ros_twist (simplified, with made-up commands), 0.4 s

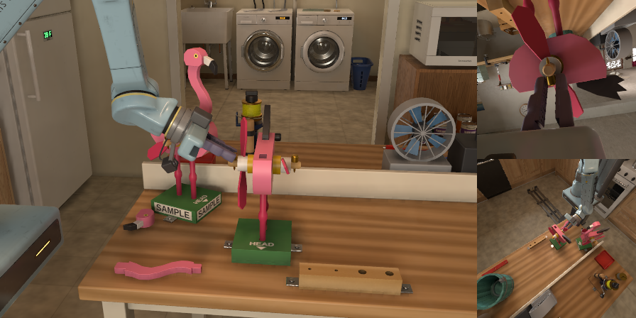R 481 303 197, 87 5 -50, -6 100 1, 12. Base. Camera 595 -534 518, -11 92 -37, 99 11 -1

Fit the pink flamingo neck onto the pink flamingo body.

twist: {linear: {x: -0.003, y: 0.000, z: -0.001}, angular: {x: 0.00, y: 0.00, z: 0.00}}
gripper: {position: 0.024}
cmd_vel: {linear: {x: 0.000, y: 0.000}, angular: {z: 0.000}}
